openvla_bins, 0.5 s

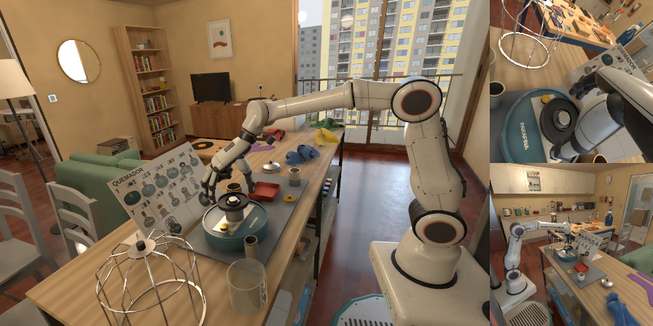R -45 106 853, 9 91 41, -95 20 -23, 121, tips 21 -5 177, 33 136 178, 9 138 178, -14 57 94, -31 55 85. Camera 1426, -8 -91 -40

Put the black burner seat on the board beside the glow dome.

129 143 135 127 129 129 199 128 133 128 128 121 128 128 122 128 128 128 128 128 128 128
